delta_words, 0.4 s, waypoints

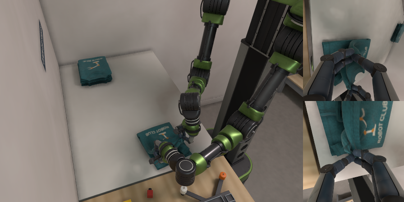R 173 902 706, -15 95 27, -46 -31 83, 0, tips 0 -6 142, 12 7 145, -12 7 145. L 45 902 622, -32 75 57, -36 -66 66, 0, tips 0 4 141, 12 -7 144, -12 -8 144. Base. Camera 1791, 2 69 72, 100 -2 0

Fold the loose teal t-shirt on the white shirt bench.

R right 7 down 35 near 15 tipaway 9 cw 1 tipleft 5t500511495i500491496m500488495 L right 3 down 36 near 8 tipaway 4 tipleft 2t500491496i500509496m500509496 B500500500
